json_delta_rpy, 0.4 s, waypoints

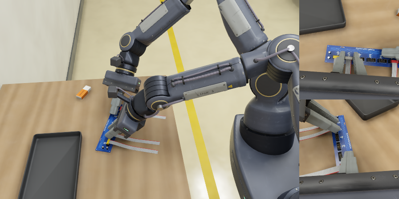R 525 -257 18, 33 67 -66, 90 -43 2, 0. L 531 -161 28, 59 -17 -79, -28 -96 0, 19. Camera 466 448 714, -6 -73 -68, -100 8 0

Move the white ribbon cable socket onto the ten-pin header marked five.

{"right": {"position": {"x": -1.2, "y": -0.5, "z": -8.5}, "rotation": {"roll": -1.3, "pitch": 1.3, "yaw": -0.2}}, "left": {"position": {"x": 1.0, "y": 0.0, "z": 7.9}, "rotation": {"roll": 0.1, "pitch": 0.1, "yaw": 0.0}}}
